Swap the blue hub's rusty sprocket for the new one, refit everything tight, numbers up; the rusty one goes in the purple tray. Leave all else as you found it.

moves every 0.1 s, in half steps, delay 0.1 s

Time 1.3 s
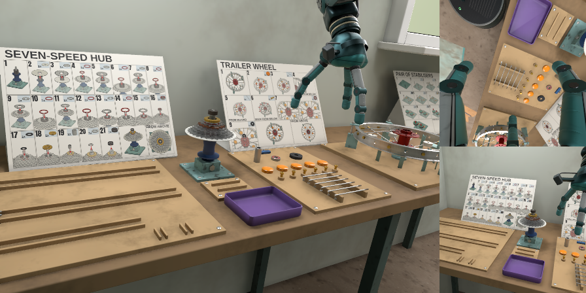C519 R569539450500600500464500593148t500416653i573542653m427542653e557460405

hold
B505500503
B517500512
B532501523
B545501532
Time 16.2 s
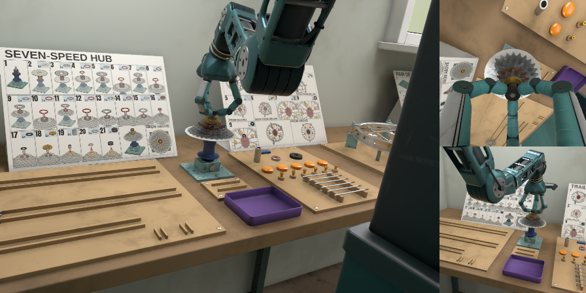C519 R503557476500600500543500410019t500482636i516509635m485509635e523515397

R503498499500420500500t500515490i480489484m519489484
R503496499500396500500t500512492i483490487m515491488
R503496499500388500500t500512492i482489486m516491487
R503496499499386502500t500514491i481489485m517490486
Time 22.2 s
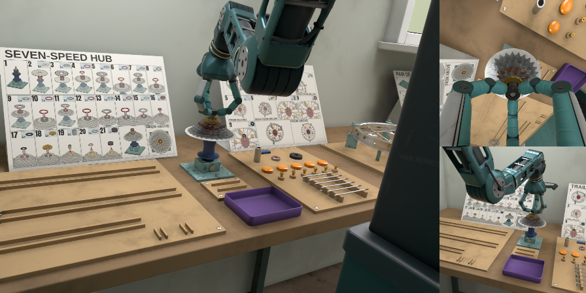C519 R503557475500600500540500408021t500480636i516509637m484509636e522515397

R500500500500438500500t500506496
R502498501500416500500
R502498501500408500500
R500498500500406500500
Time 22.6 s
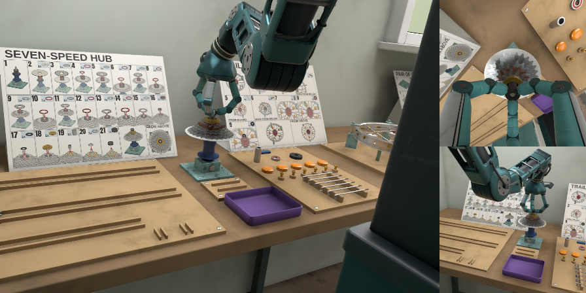C519 R503557475501600500578499437019t500481635i515509635m485509635e524514399

R500498500499404502500t500505497
R500498500499404502500
R500498500499404502500
R500498500498406499500
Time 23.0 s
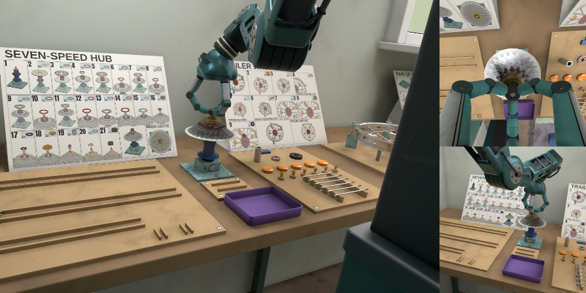C519 R503557475500600500600500503019t500482635i515509635m485509635e526506409

R500498500498406499500
R500498500500408500500t500504498i493496496m506497497
R498498499499422502500t500501500i497498499m502499499
R498498499500446500500t500499500i501500500m499500500
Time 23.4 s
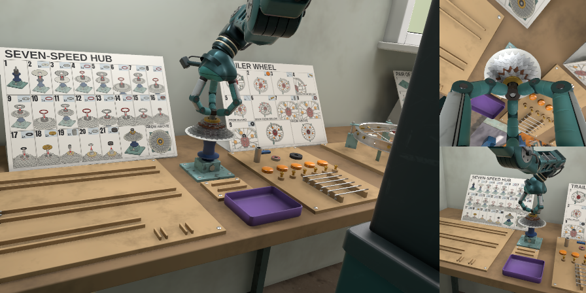C519 R503557475500600500576500566019t500482635i516509635m485509635e524493421

R498498499500486500500t500499500
R498500499500526500500t500498499i501501499m499501499
R500500500500562500500t500497499i502501499m498501499
R500500500500584500500t500497500
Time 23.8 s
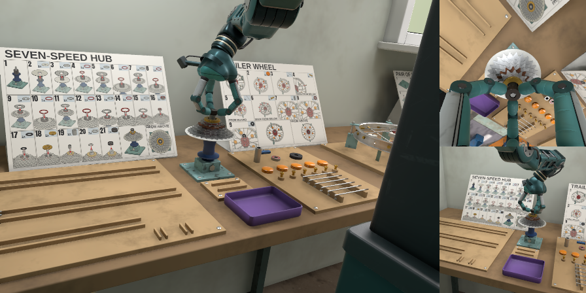C519 R503557476500600500575500566023t500480635i517510636m483510635e523489423

R501500498500592500500t500499500
R501500498500594500500t500499501i502501501m498501501
R501500498500594500500
R500502500500594500500t500499501m498501501
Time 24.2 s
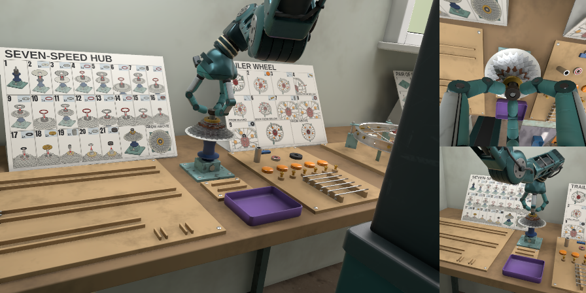C519 R503557475500600499600500503028t500477635i519511636m481511635e526503412

R498502499502594501500
R498500499503594499500t500502501i499499501m501499501
R499500497501594498500t500505501i496498501m504498501
R498500499500592500500
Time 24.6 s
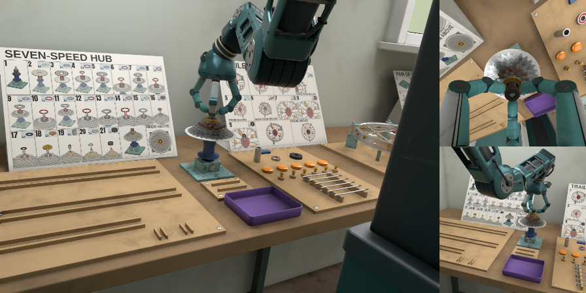C519 R503557476500600500578500438028t500478636i519511637m481511636e525512402

R498500499500576500500t500502500i496498500m504498500
R500500500500554500500t500501498i498499498m502499498
R498500499500514500500t500503496i495497495m505497495
R498500499501478498500t500505496i492495493m507496494
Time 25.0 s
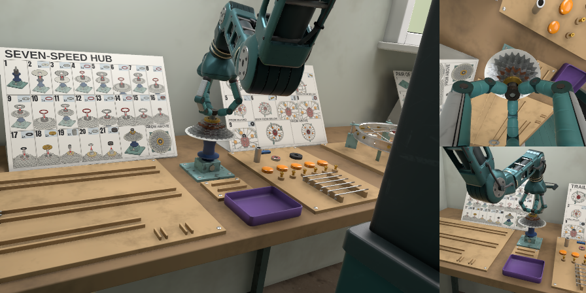C519 R503557475500600499540500408021t500480636i516509637m484509636e522515397

R500498500500474500500t500504498i494497496m505497497
R500498500t500504499i494496497m505497498
hold
Rm506497497
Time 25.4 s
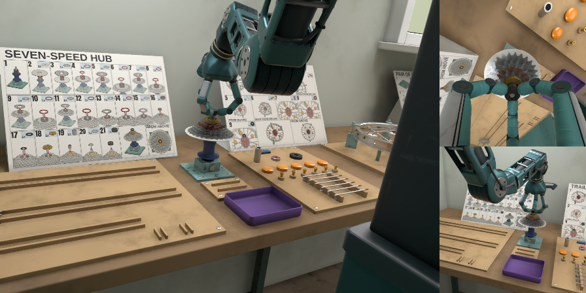C519 R503557475500600499552500414020t500482635i516509636m485509635e523515397

R498498499500494500500t500504498
R498500499500464500500
R500500500500428500500
R500500500500410500500i493496495
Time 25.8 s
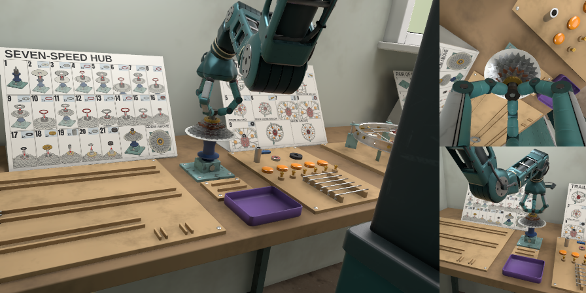C519 R503557475500600500566499425019t500481636i516509636m485509636e524514398

R498500499500406500500t500505497i492495494m507496495
R500500500500406500500t500506497i491495494m508495495
R500500500500406500500i491494494
R499498497499406502500t500506497m508495495
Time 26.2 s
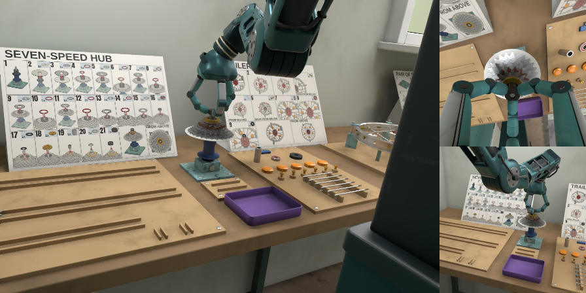C519 R503557476501600500599499486019t500482635i515509636m485509635e526509406

R499498497497406501500
R500500500498406499500
R499500497500406500500t500505497i492495495m506496496
R499498497500422500500t500502499i497498498m503498498
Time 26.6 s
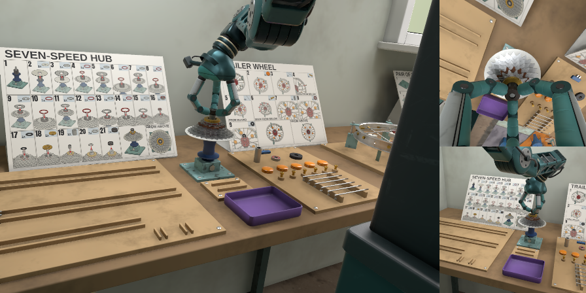C519 R503557476500600500585500553019t500482636i515509636m485509635e525496418

R499498497500444500500t500499500i501500500m499500500
R499498497500470500500
R501500498500490500500t500498500i501501500m499501500
R501500498t500497500i501501500m499501500
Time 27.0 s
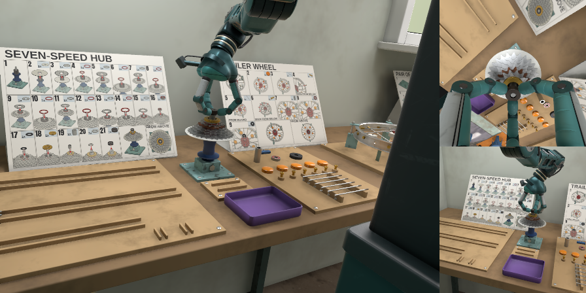C519 R503557475500600500562500579022t500481636i517510636m484509636e522486425

R500500500501500498500t500497500i502501500m498501500
Ri502501499
hold
Rm499501500
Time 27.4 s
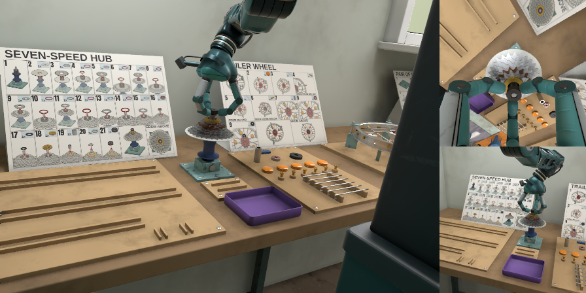C519 R503557475500600500561500580027t500478636i519511636m482510636e522485425

Rt500499500m498501500
hold
R501500503t500499501i500500501
hold
hold
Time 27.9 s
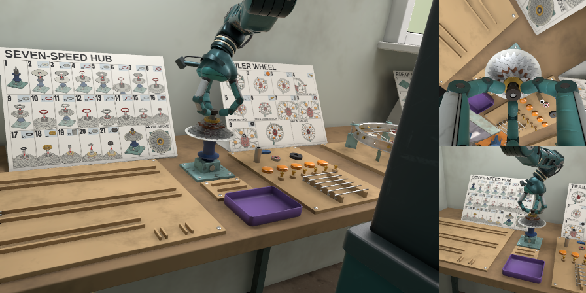C519 R503557476500600500561500579030t500477636i520512636m480512636e522485426

hold
R501498498500516500500
R501498498500536500500
R501500498500562500500
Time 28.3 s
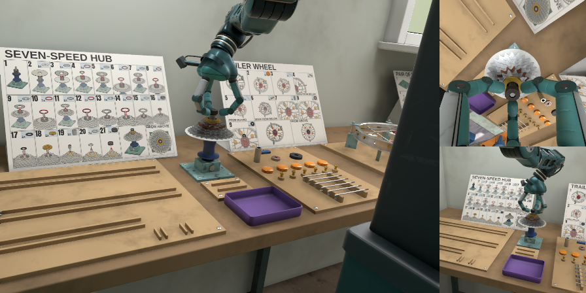C519 R503557476500600500564500577030t500476637i520512637m480512636e522486425

R500500500500582500500
R500500500500592500500
R498500499502594501500
R499500497502594501500
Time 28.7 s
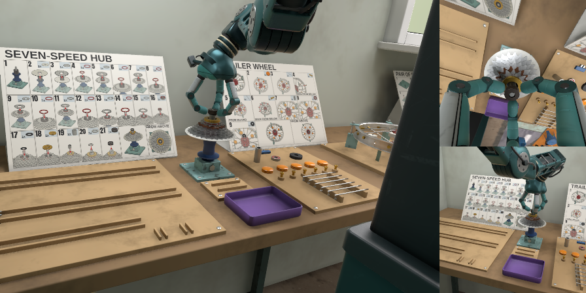C519 R503556476501600500597499522030t500476637i520512637m480512636e525499416

R501500498500594500500
R500500500500594500500
R498502499500594500500t500503500i497498500m502499501
R499502497500594500500t500505500i495497500m504498501
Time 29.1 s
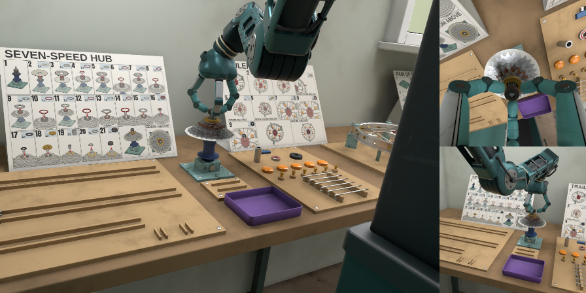C519 R503556476500600499589499454030t500477637i520512637m480512636e526510405

R498500499502592501500t500505500m504498500
R498498499503578499500t500504500i497498500m504498500
R498500499501554498500t500500499i498499498m503498498
R500500500500506500500t500503496i494496495m506496495
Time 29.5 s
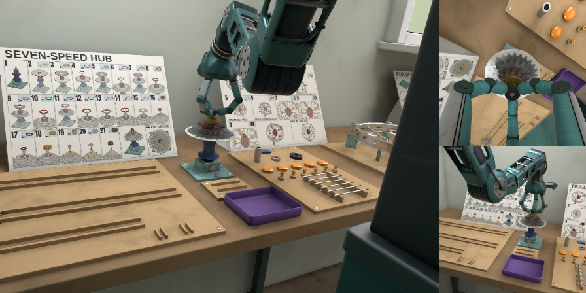C519 R503556476500600500546500411021t500481637i516509637m483510637e523515397

R500500500500456500500t500506494i490494492m510495492
R500500500500418500500t500506496m508495494
R500498500500398500500i492495494
R500498500500388500500
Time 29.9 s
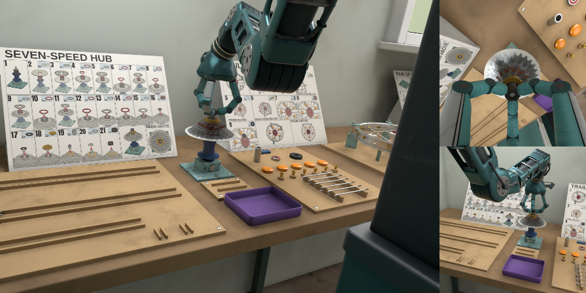C519 R503557475500600500575500434019t500481635i515509635m485509635e524514399

R500498500500388500500
R500498500499388502500
R500498500497388501500
R500498500500388500500
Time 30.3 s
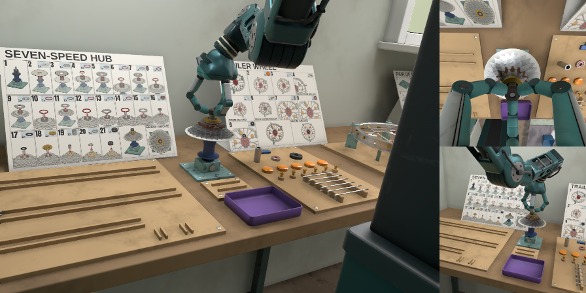C519 R503557476500600500599500511019t500482635i515509635m485509635e526505410

R500498500500390500500t500504498i494496496m505497497
R498498499500406500500t500501499i498499499m502499499
R498498499500432500500t500499500i501500500m499500500
R499498497498486499500t500499500
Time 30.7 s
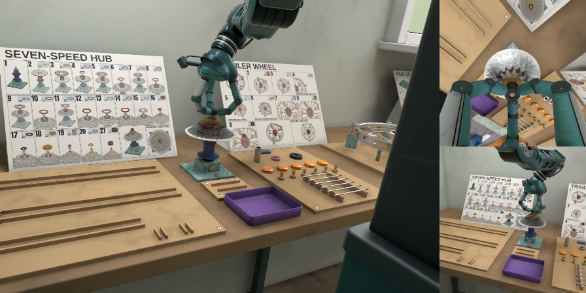C519 R503557476500600500566500575020t500481635i515509636m484509635e523489423

R500498500498542499500t500498500i501501500m499501500
R500500500500582500500t500497500i502501500m498501500
R501500498502604501500
R501500498502612501500t500498500
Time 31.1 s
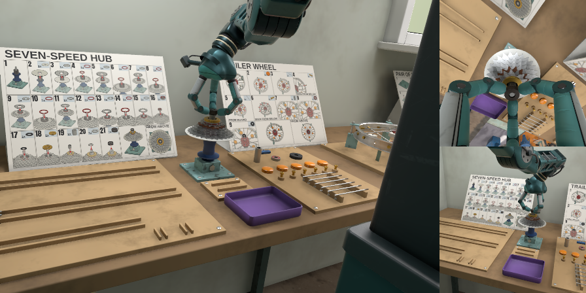C519 R503556476501600500588500548025t500478635i517510636m482510636e524493420

R501500498500612500500t500499500i502501500m499501500
R498502499500612500500
R498502499502612501500t500503501i498499501m502499501
R499500497502612501500t500505501i496498501m504498501
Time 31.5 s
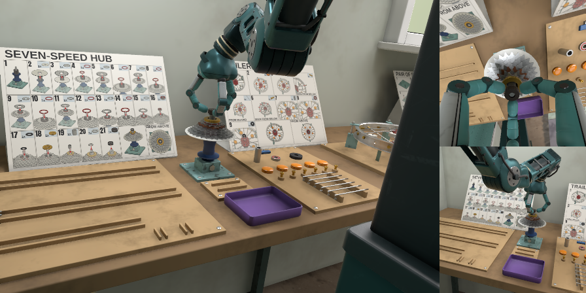C519 R503557476500600499594499466028t500477635i519511636m481511636e526508407

R499500497500608500500t500505501
R498500499501592498500t500499500i499500499m501500499
R499500502501568498500t500502498i496498497m504498497
R500500500500514500500t500505496i493496494m507496494
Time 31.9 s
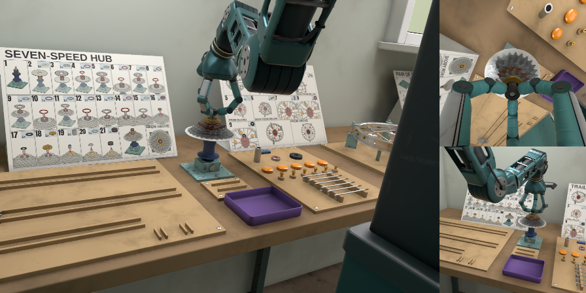C519 R503556475500600500548499412022t500479637i516509637m483510637e523515398

R500500500500458500500t500507495i491495493m509495493
R500500500500418500500t500505497i493496495m507496496
R500500500500396500500t500504498i494497497m505497497
R500498500500388500500i493496496m506496497
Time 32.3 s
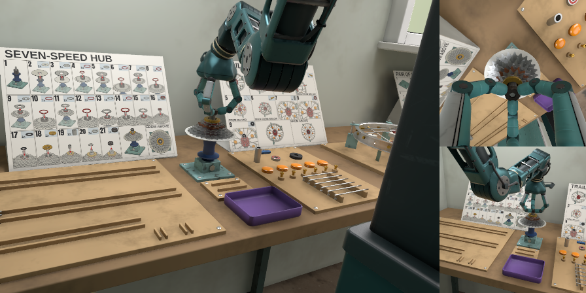C519 R503557475501600500575499434020t500481635i515509635m485509635e524514399

R500500500499388502500t500505497i492495495m507496496
R500500500499386502500m508495495
R500500500499388502500t500506497
R500500500497388501500
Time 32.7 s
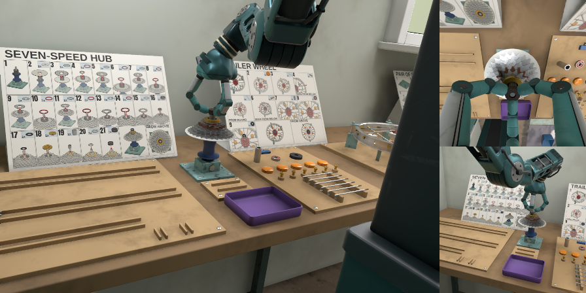C519 R503557476501600501599499512019t500481635i515509635m485509635e526505410

R500500500497392501500t500504497i494496496m506496496
R500500500499406502500t500501499i498499499m502499499
R500500500500432500500t500499500i501500500m499500500
R500498500500486500500t500499500m499501500
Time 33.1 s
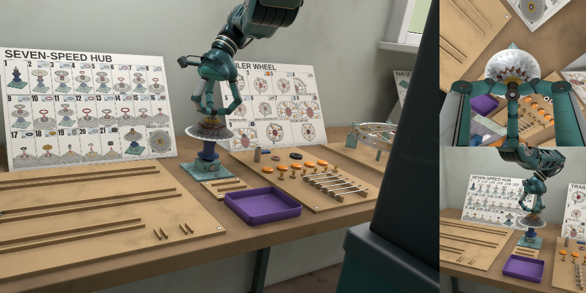C519 R503557476500600500566500575020t500481635i516509636m485509635e523489423

R500498500500542500500t500498500i502501500m498501500
R500500500500582500500t500497500i502501500m498501500
R501500498500602500500i502501500
R501500498500610500500i502501500m498501500
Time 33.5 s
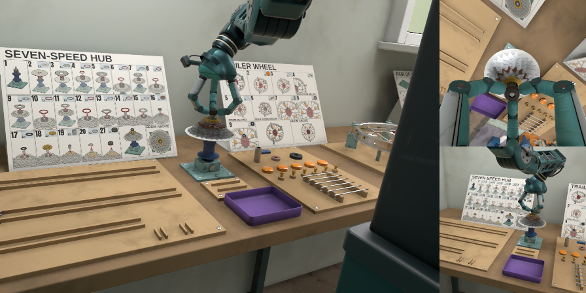C519 R503556476501600500588499548026t500478635i518510636m482510635e524494420

R499500497500612500500i502501500
R499502497502612501500t500500501m498501501
R498502499502612501500t500503501i498499501m501499501
R498500499500612500500t500505501i496498501m503498501
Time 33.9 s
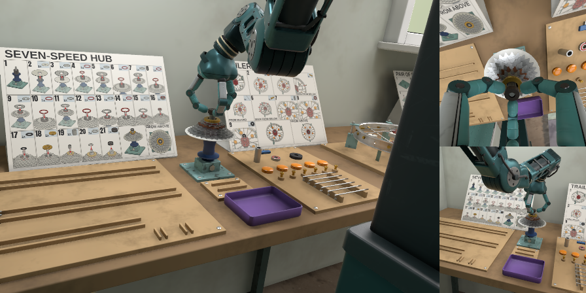C519 R503557476501600500597499477029t500477636i520511636m481511636e526508407

R498500499500608500500t500505500m504498500
R498500499502594501500t500500499i499500500m501500500
R498500499503568499500t500501498i497499497m503499497
R498500499501514498500t500504497i493496495m506496495
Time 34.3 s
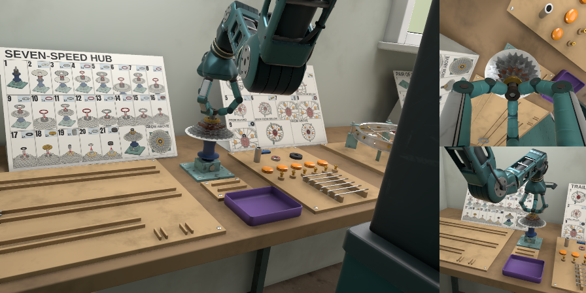C519 R503556476500600500547500412023t500480636i517510637m483510637e523515398

R500500500498458499500t500506496i491495493m509495493
R500500500498418499500m508495495
R500500500500396500500t500507497i491495494m508495495
R500500500499388502500
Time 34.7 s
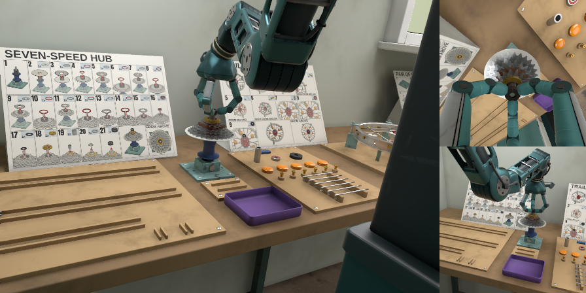C519 R503557475501600499568499427019t500482635i516509635m485509635e524514399

R500500500499388502500
R500500500499388502500
R500500500500388500500
R500500500500388500500
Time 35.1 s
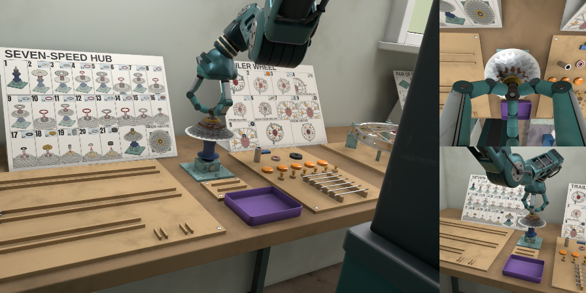C519 R503557476500600500599500511019t500482635i516509635m485509635e526505410

R500500500499396502500
R498498499499434502500
R499498497500476500500
hold
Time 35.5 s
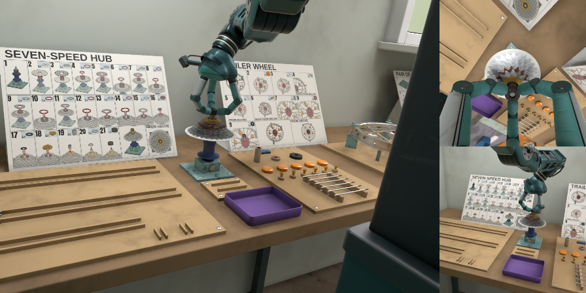C519 R503557476500600500576500565019t500482635i516509635m485509635e524491422

hold
R498500499498472499500t500505497i493496496m506497497
R500500500500448500500t500502499i497498499m502499499
R501500498500462500500t500499500i501500500m499500500
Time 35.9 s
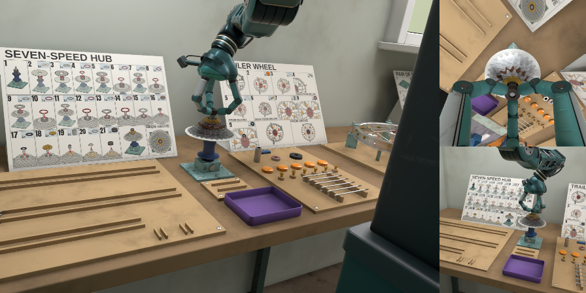C519 R503556476500600500565500576019t500482635i516509636m485509635e523488424

R501500498500486500500t500498500
Rt500498500i502501500m498501500
Rt500497500i502501500m498501500
Rm498501500
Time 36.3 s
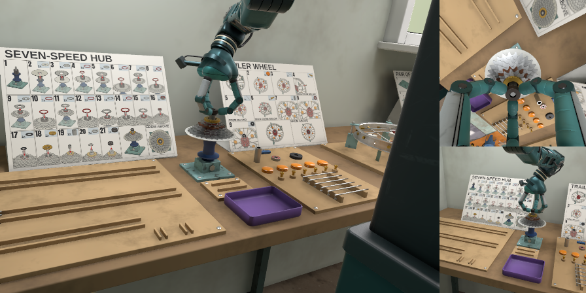C519 R503557475500600500556500583024t500480636i518510636m483510635e521483427

R499500502500504500500i501501499
R499500502500516500500
R499498502501536498500
R500500500501568498500t500499501i501500501m499501501
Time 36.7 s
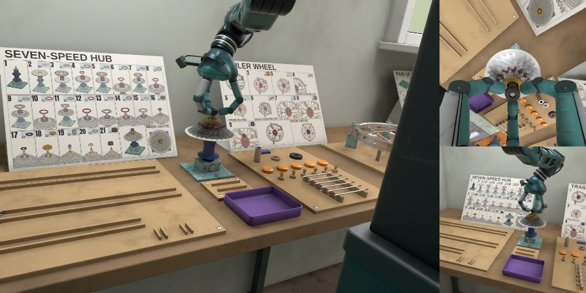C519 R503556476500600500563500578027t500478636i519511635m482511635e522484426

R501500498500596500500
R502500496501610503500
R499500497502612501500m499501500
R498500499500612500500
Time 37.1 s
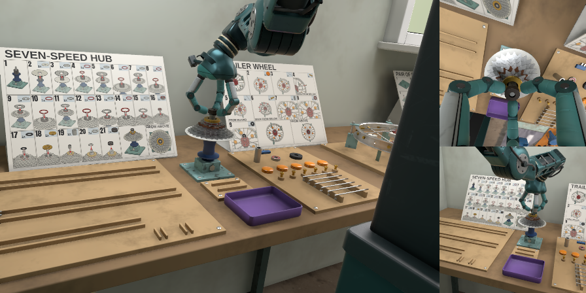C519 R503556476500600500598500518029t500477637i520511636m481511636e525500415

R498500499500612500500t500503500i498499500m502499500
R498500499500612500500t500505500i496498500m504498500
R499500497500610500500t500505500i496498500
R498500499503604499500t500504500i496498500m504498500
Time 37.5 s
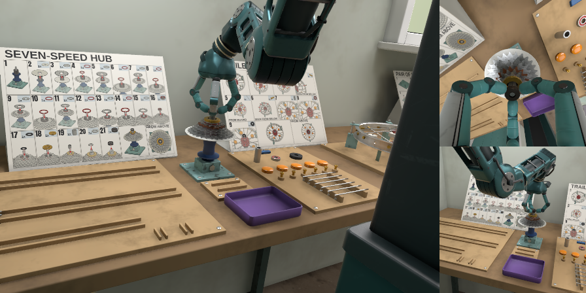C519 R503556476500600499579499439023t500480637i518510636m483510636e525512403

R500500500503588499500t500501498i498499498m502499498
R500500500500526500500t500504496i494497496m505497496
R501500498500460500500t500507495i491495493m509495494
R503500499500416500500t500505497i493496495m506496496
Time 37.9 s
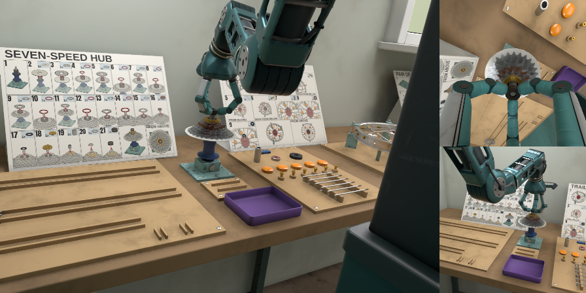C519 R503556475500600499551499414020t500482636i516509636m485509635e523515397

R502498501500394500500t500504497i494497496m504497497
R502498501500388500500i493496496m505497497
R502498501499386502500t500505497i492495495m506496496
R502498501499386502500m507496496
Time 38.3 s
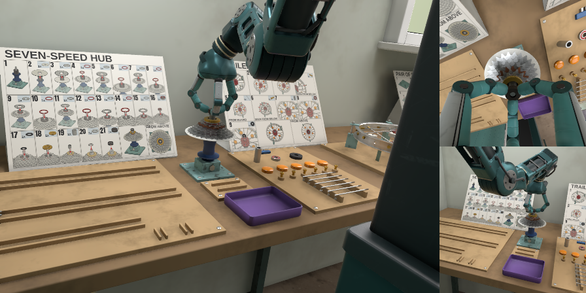C519 R503557475501600500596499472019t500482635i516509635m485509635e525510404

R500498500499386502500
R499498502497386501500
R499498502497390501500t500504498i494496496m505497497
R500498500499408502500t500501499i498499499m502499499
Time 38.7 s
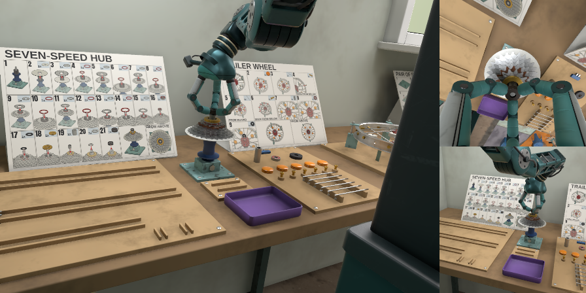C519 R503557476501600500585499553019t500482635i516509635m485509635e525497417

R498498499499426502500t500499500i501500500m499500500
R498498499498468499500t500499500i501501500
R498498499498524499500t500498500i502501500m498501500
R500500500500566500500t500498500i502501500
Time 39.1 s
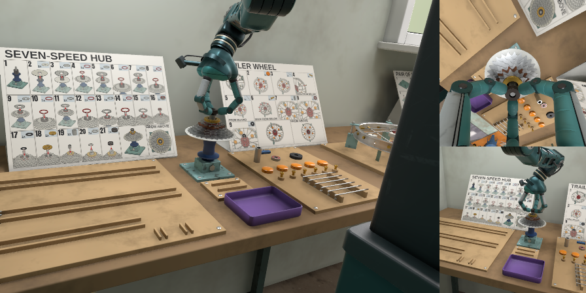C519 R503556476500600500560499580022t500480636i517510636m483510635e521484426

R501500498500592500500t500497500i502501500m498501500
R501500498500606500500
R499500497500612500500
R499500497499612502500i501501500m499501500
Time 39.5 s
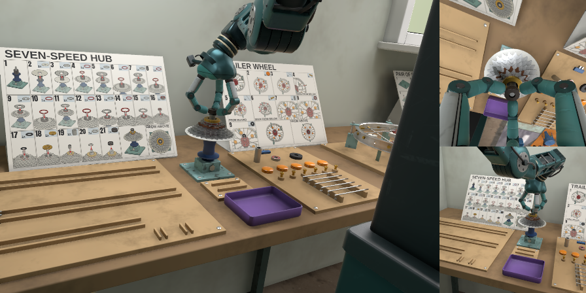C519 R503556476501600500597499523027t500477636i519511636m481511635e525499416

R501500498502610501500i501501501m499501501
R501500498502612501500t500505501i497498501m503498501
R499500497500612500500
R498502499500604500500t500505500i496498500m504498500
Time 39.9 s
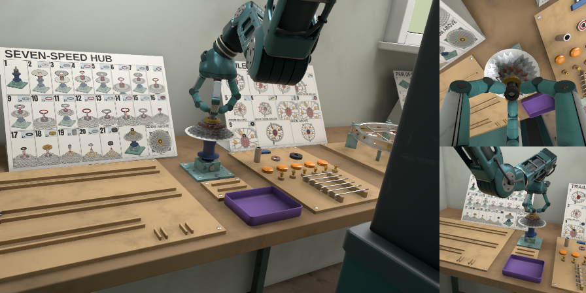C519 R503556475500600500582500443025t500479636i518510637m482510636e525511403

R498502499501590498500t500500499i499499499m501499499
R498502499500552500500t500503497i495497496m504497496
R498500499500490500500t500505496i492495494m508495494
R501500498500436500500m507496495
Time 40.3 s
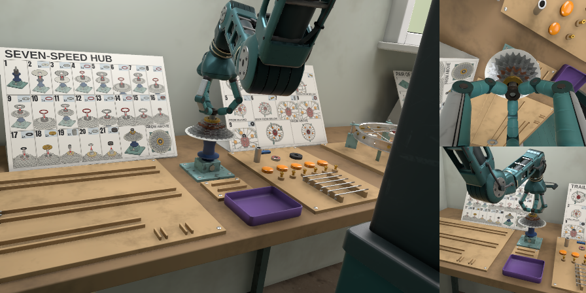C519 R503556475500600500545500410020t500481635i516509636m484509635e522515397

R500498500500404500500t500503498i495497496m504498497
R500498500500392500500i494497496m505497497
R500498500500388500500t500504497i493496495m506496496
R500498500500388500500t500505497i492495494m507496495
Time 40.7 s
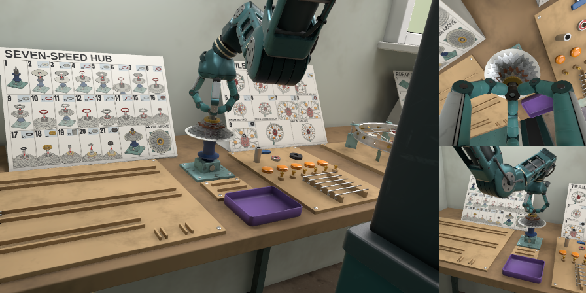C519 R503557476501600500592499461020t500481635i516509635m485509635e525512403

R500498500499388502500
R500498500499388502500
R500498500500388500500m507496496
R500498500500396500500t500503499i495497497m504498498
